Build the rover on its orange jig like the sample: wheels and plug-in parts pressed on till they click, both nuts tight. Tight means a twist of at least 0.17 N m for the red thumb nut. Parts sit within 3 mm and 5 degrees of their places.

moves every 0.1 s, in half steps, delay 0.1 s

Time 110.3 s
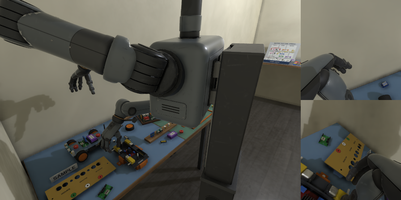C525 R449641415501600501427501432033t517520624i525569625m506569625r487540567e547596465 L413574450500600499586500449096t517513622i529394623m506393625r482393621e428496353

R497528498t500509500
R497532501t500511499
Rt500513499
Rt500514498
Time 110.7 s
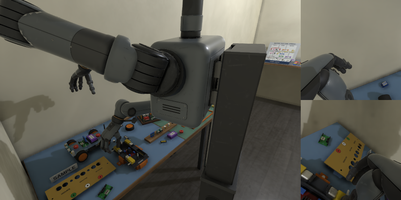C525 R449641415501600502427502432034t517518624i525569625m506569625r487540567e546596464 L413574450500600499586500449096t517513622i529394623m506393625r482393621e428496354

Rt500515498
Rt500516498
R501522503 L500504496
R506508506t500517497 L516504486
R506494509t501516497 L535502475
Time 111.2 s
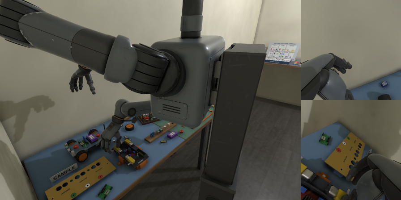C525 R449641415501600502427502432031t516521624i525569625m506569625r487540567e546596464 L414574449500600499586500449096t517513622i529394623m506393625r482393621e428496353

R502486504t501514497 L553500465
R500478500 L555498464e509478482
R500476496 L547498470
R504476509499502502500t500495501 L529500483
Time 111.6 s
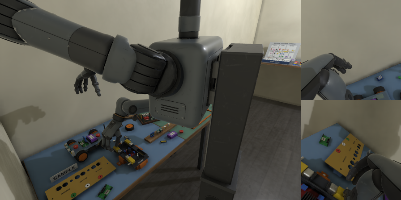C525 R450639417501600501427501432017t517535622i525569625m506569625r487540567e548596466 L423574443500600500586500449096t517513622i529394623m506393625r482393621e430492349

R506472528499506502500t499489502 L513502494
R512466552500510500500
R517458574500516500500t500494501 L500500504
R520454585500520500500
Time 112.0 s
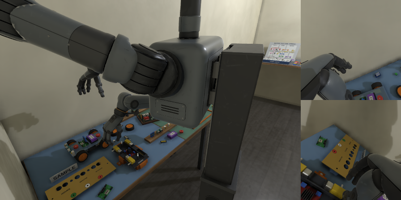C525 R452632422500600500424500435024t517528623i525569625m506569625r487540567e551595469 L427574441500600500586500449096t517513622i529394623m506393625r482393621e430491348

R524454590500520500500
R524454590500520500500t500499500 L499500497
R524456590501520498500e538484522
R523456592501520498500
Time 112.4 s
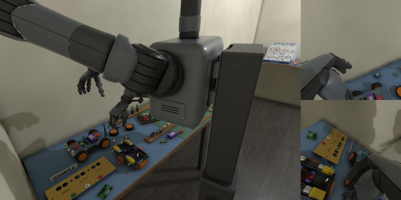C525 R457622441499600500415499447027t517526623i525569625m506569625r487540567e561591475 L427574441500600499586500449096t517513622i529394623m506393625r482393621e430491348

R523456592500520500500
R525458593500520500500
R527458592501520498500
R527458592499520497500
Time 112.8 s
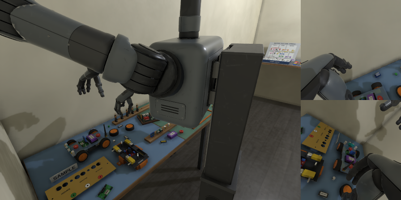C525 R462612461499600500408499460027t517525623i525569625m506569625r487540567e569587480 L427574441500600499586500449096t517513622i529394623m506393625r482393621e430491348

R526458591500520500500
R526458591500520500500e522484509
R527458592501520498500
R529460593501520498500
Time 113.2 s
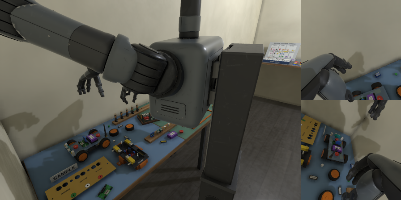C525 R468603481500600500403499474027t517525623i525569625m506569625r487540567e575582483 L427574441500600499586500449096t517513622i529394623m506393625r482393621e430491348

R530460592501520498500
R528460591500520500500
R528462588500518500500
R524468574500516500500
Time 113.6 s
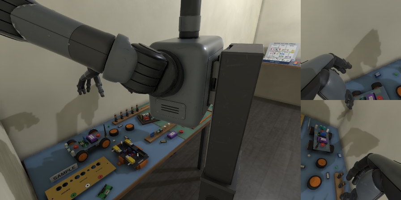C525 R474594501500600500401500489027t517525623i525569625m506569625r487540567e578578486 L427574441500600499586500449096t517513622i529394623m506393625r482393621e430491348

R519474557501512498500
R511484535501508498500
R505492515
hold
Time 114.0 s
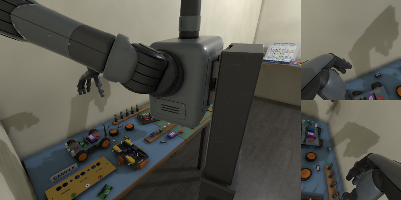C525 R478588513500600500400500498027t517525623i525569625m506569625r487540567e579576489 L427574441500600499586500449096t517513622i529394623m506393625r482393621e430491348

hold
hold
hold
hold
B495500496
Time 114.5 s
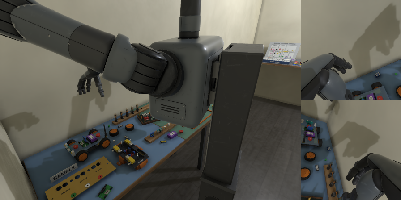C525 R478588514500600500400500499027t517525623i525569625m506569625r487540567e579576489 L427574441500600499586500449096t517513622i529394623m506393625r482393621e430491348

B485500488
B474501478
L512494496 B465501469
R514496497 B456502463
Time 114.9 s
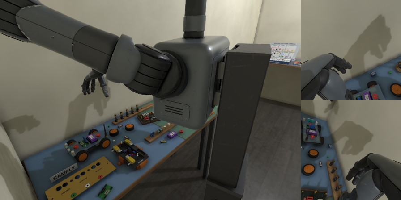C525 R489588513501600500400501503027t517525623i525569625m506569625r487540567e587575485 L435575442501600499584499446096t517513622i529394623m506393625r482393621e434491348

L510496499 B448502458
B442503453
B437503450
B434503448
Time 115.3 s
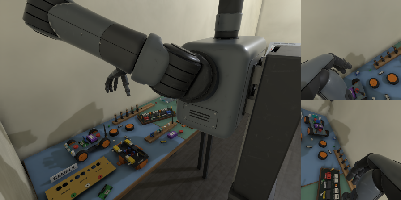C525 R527588506500600500401500516027t517525623i525569625m506569625r487540567e618576466 L464575443500600499576499435096t517513622i529394623m506393625r482393621e449491351

B432503447
R502498497 B432504446
B434504446
B437503451
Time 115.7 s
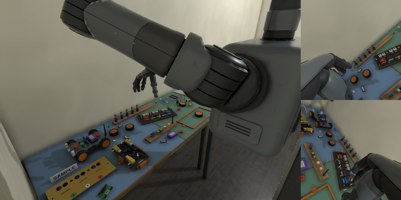C525 R572588489500600500405500532027t517525623i525569625m506569625r487540567e654576436 L500574437500600499564500423096t517513622i529394623m506393625r482393621e469491349

B442503457
B449502461
R494500501 B458502466
B466501474
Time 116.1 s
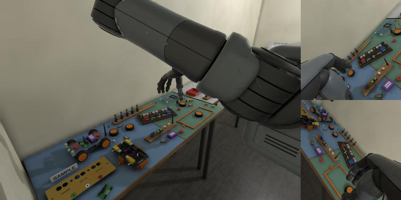C525 R606588470500600500410500544027t517525623i525569625m506569625r487540567e681576405 L527574428499600500554500416096t517513622i529394623m506393625r482393621e486491346

L494504506 B475501481
R495502504 B486501490
R493502503 L493502503 B498501494
R492502505 B509500489
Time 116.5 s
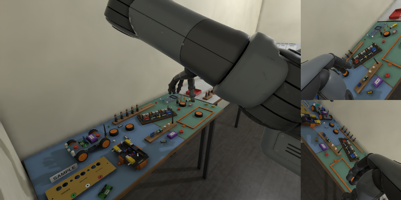C525 R618588461500600500413500549027t517525623i525569625m506569625r487540567e692576390 L537574424499600500549500413096t517513622i529394623m506393625r482393621e493491343

B521500475
R500504507 B533499459
L504504509 B544498445
B553497435
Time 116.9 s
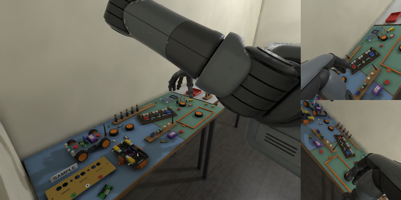C525 R623587469500600500416500555027t517525623i525569625m506569625r487540567e692576393 L539574438500600500543500410096t517513622i529394623m506393625r482393621e490491356

R503504507 B559496430
B563496427
B564495426
B562495428
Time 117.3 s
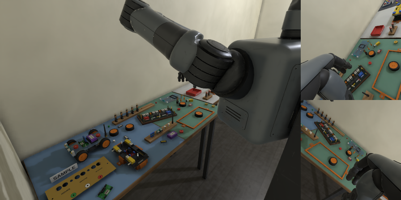C525 R644588487500600500429500571027t517525623i525569625m506569625r487540567e695576397 L556575473500600500524500403096t517513622i529394623m506393625r482393621e491491400

B558495433
B553496442
B544497452
B534498465
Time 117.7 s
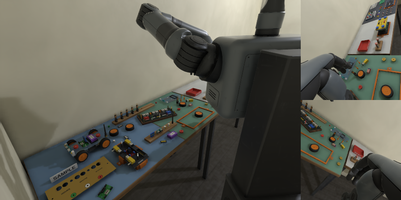C525 R667588499500600500445500583027t517525623i525569625m506569625r487540567e700576400 L578575503499600499504499400096t517513622i529394623m506393625r482393621e500491445

B522498478
R495494492 B510499492
R494494494 L494496491 B507499505
B514499518
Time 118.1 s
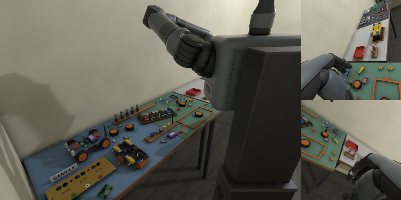C525 R674588503500600499449500586027t517525623i525569625m506569625r487540567e701576402 L585575511499600499498499400096t517513622i529394623m506393625r482393621e506491463

B527500531
R497506512 B538501545
L496508518 B548502557
R494506513 B556503565
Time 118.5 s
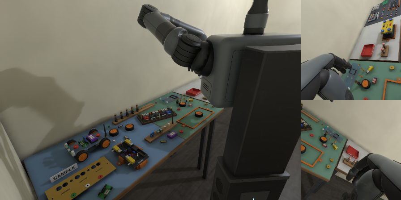C525 R662588522500600500442500581027t517525623i525569625m506569625r487540567e699576421 L573574521499600500508500400096t517513622i529394623m506393625r482393621e500491466

B561504571
R495496497 B563504574
B563504573
B561504570
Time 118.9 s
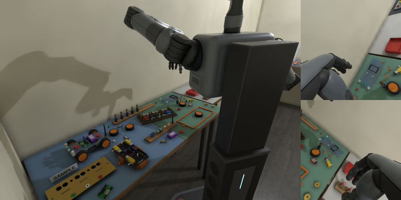C525 R630588560500600500427500568027t517525623i525569625m506569625r487540567e688576467 L543574542499600500527500404096t517513622i529394623m506393625r482393621e483491472

B557504566
B551504557
B542503546
B531502533
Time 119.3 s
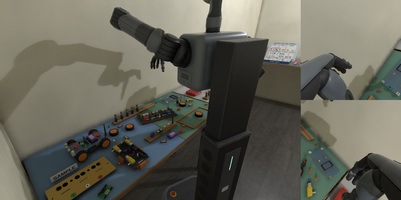C525 R594589589500600499415501553027t517525623i525569625m506569625r487540567e668576509 L512575555500600499545499411096t517513622i529394623m506393625r482393621e466491474

R507496493 B520502520
L509494494
R510498495 L509496496
hold
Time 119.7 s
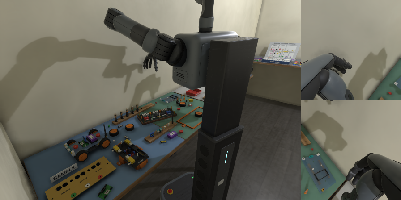C525 R583588596501600500412501548027t517525623i525569625m506569625r487540567e658575524 L502575557500600499550499413096t517513622i529394623m506393625r482393621e459491475

hold
hold
hold
hold
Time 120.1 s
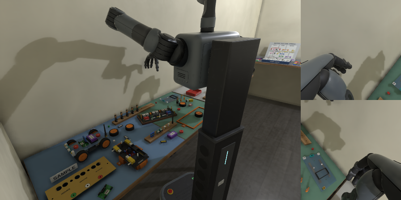C525 R585588595500600500413500549027t517525623i525569625m506569625r487540567e659576522 L504574557500600499549500413096t517513622i529394623m506393625r482393621e460491475

hold
hold
R501498498
B500500500
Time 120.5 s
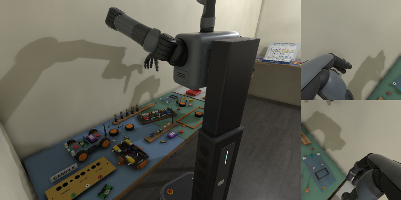C525 R584588595500600500413500549027t517525623i525569625m506569625r487540567e659576523 L504574557500600499549500413096t517513622i529394623m506393625r482393621e460491475

Lr500502500
Lr502520501
Lr504551488
Lr505561459
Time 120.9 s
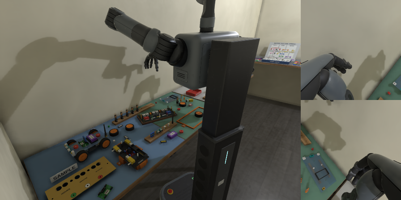C525 R584588595500600500413500549027t517525623i525569625m506569625r487540567e659576523 L503574557500600499549500413096t517513622i529394623m506393625r483407622e460491475

Lr503541450
hold
hold
Lr500500494
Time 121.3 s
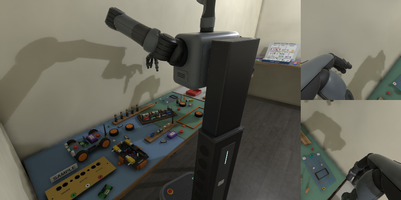C525 R584588595500600500413500549027t517525623i525569625m506569625r487540567e659576523 L504574557500600499549500413096t517513622i529394623m506393625r487460572e460491475

L500500500500498500500t500497501i500502501m500503500r500499496
L496504500500492500500t500492502i499508501m500508500
L492506497500482500500t500488502i499511501m500512500
L487510494500472500500t500493501i499506500m500505500
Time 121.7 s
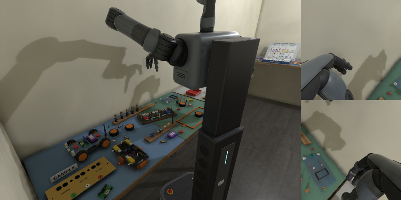C525 R584588595500600500413500549027t517525623i525569625m506569625r487540567e659576523 L503575557500600499553500415091t517507623i528400625m506399625r487459567e460491476

L483514494499466502500t500496500i500504500m500505500
L482516491499464502500t500501500i500501500m500501500
L486516489499462502500t500488501i500507501m500507500r500500498
L487516487500462500500t500499500i500501500m500502500r500500499
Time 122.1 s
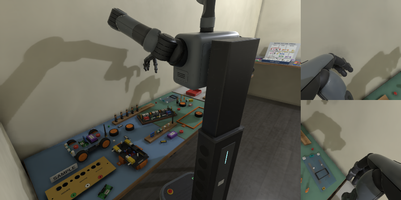C525 R584588595500600500413500549027t517525623i525569625m506569625r487540567e659576523 L500578555499600499573500431080t517502624i528406625m506405625r487459567e462492479

R500500500 L489516484500462500500t500493500i500504500m500504500
L490516482499462502500t500504499i500498500m500498500
L493516481497462501500i500498500
L496516481497462501500m500498500
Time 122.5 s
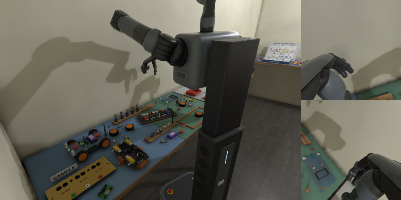C525 R584588595500600500413500549027t517525623i525569625m506569625r487540567e659576523 L497581552499600498589500455073t517497624i528408625m506407625r487459566e464494483

L497516479499462502500
L499516478500462500500
L500516477498462499500
L504516474498462499500e513510517
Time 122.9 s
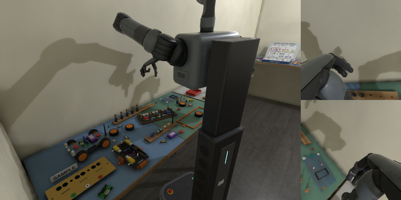C525 R584588595500600500413500549027t517525623i525569625m506569625r487540567e659576523 L497585547500600498598500482077t517500624i528407625m506406625r487459566e466496487

L509516475497462501500
L510516476499462502500
L513516475500462500500
L516516475498462499500
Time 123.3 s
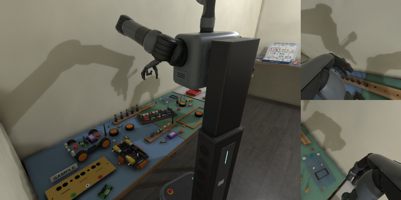C525 R584588595500600500413500549027t517525623i525569625m506569625r487540567e659576523 L499588542500600497599500511077t517500624i528407625m506406625r487459566e469499491

L518516476498462499500
L520518475498462499500
L522516476498462499500
L526516476498462499500
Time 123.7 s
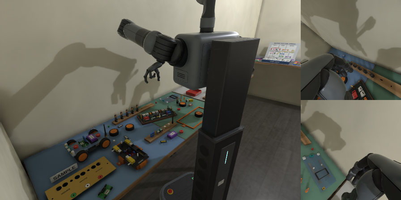C525 R584588595500600500413500549027t517525623i525569625m506569625r487540567e659576523 L503592536502600496592500539077t517500624i528407625m506406625r487459566e470504494

L528518477498462499500
L532518480498462499500
L533516481498462499500
L535516482499462497500
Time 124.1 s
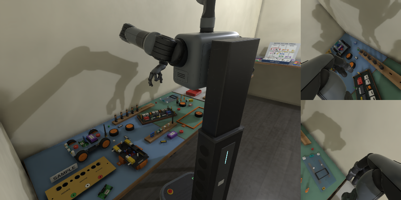C525 R584588595500600500413500549027t517525623i525569625m506569625r487540567e659576523 L509595532503600496577500563077t517500624i528407625m506406625r487459566e472509497

L536518484501462498500
L539518487500462500500
L541518488498462499500
L542518489499462497500
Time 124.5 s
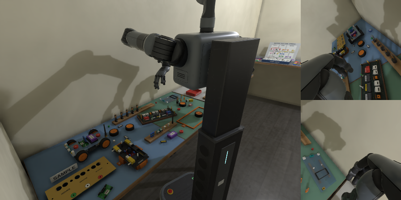C525 R584588595500600500413500549027t517525623i525569625m506569625r487540567e659576523 L517599529504600497556500583077t517500624i528407625m506406625r487459566e473515499

L543518491499462497500
L545518495499462497500
L546516498499462497500
L548516499501462498500
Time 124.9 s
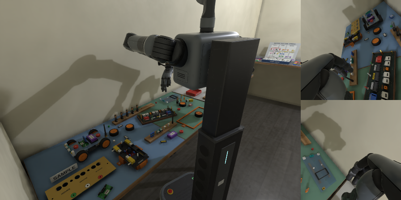C525 R584588595500600500413500549027t517525623i525569625m506569625r487540567e659576523 L527603527506600498531500595077t517500624i528407625m506406625r487459566e475521501

L548518502501464498500e512520507
L547518504501462498500e512518507
L548518506499462497500
L549520509499462497500
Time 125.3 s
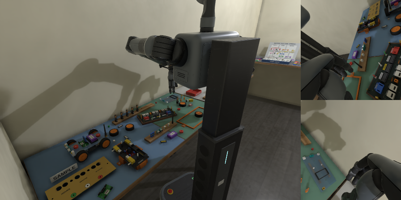C525 R584588595500600500413500549027t517525623i525569625m506569625r487540567e659575523 L538607528507600500502500600077t517500624i528407625m506406625r487459566e477526503

L548518513501462498500
R500500500 L549518516501462498500
L548518518501462498500
L547520520501462498500
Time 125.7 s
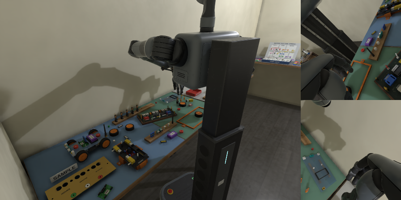C525 R584588595500600500413500549027t517525623i525569625m506569625r487540567e659575523 L548611531507600502474500597077t517500624i528407625m506406625r487459566e480532504

L546518524501462498500
L545518526501462498500
L544520527502462497500
L542520531502462497500
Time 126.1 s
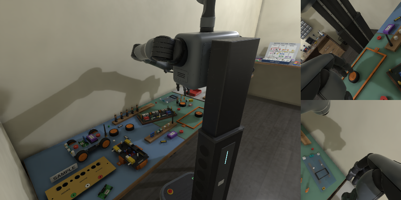C525 R584588595500600500413500549027t517525623i525569625m506569625r487540567e659575523 L558615536507600504448500585077t517500624i528407625m506406625r487459566e484537505

L539520532501462498500
L538520533501462498500
L539522536501462498500
L535522538503462499500
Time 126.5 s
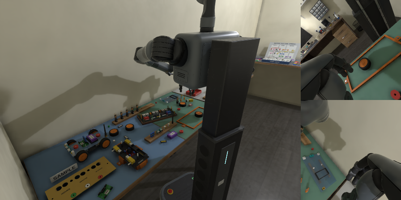C525 R584588595500600500413500549027t517525623i525569625m506569625r487540567e659575523 L567620544506600507426500567077t517500624i528407625m506406625r487459566e488542506

L532522539503462499500
L531522541503462499500
L528522541503462499500
L527522543501462498500
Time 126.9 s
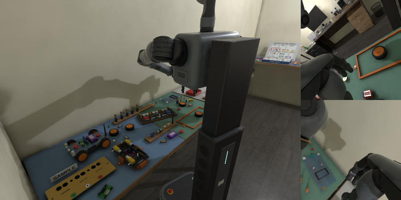C525 R584588595500600500413500549027t517525623i525569625m506569625r487540567e659575523 L574625553504600509410499543077t517500624i528407625m506406625r487459566e493546507

L524524545501462498500
L521526546503462499500
L519528545503462499500
L515528544503464499500
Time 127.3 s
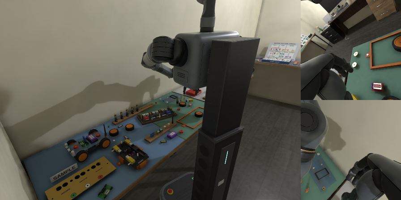C525 R584588595500600500413500549027t517525623i525569625m506569625r487540567e659575523 L579630562501599510401500515077t517500624i528407625m506406625r487459566e499549507

L512530545503464499500
L509536546503462499500
L509540543503464499500
L504540531502474501500
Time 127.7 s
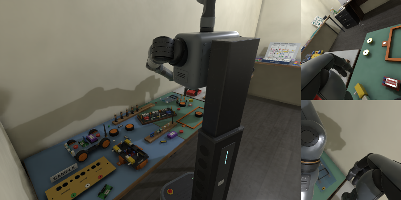C525 R584588595500600500413500549027t517525623i525569625m506569625r487540567e659575523 L582638572499599511401500487077t517500624i528407625m506406625r487459566e506553507

L503538518502484501500
L500524507
L499508502
hold
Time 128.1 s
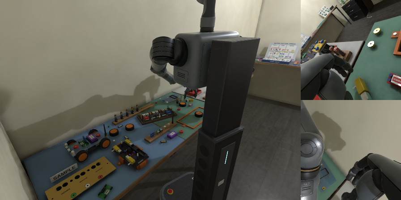C525 R584588595500600500413500549027t517525623i525569625m506569625r487540567e659575523 L582644576497599511403500477077t517500624i528407625m506406625r487459566e513558505

hold
L498512492501500503500
L497526486500500504500
L497530489
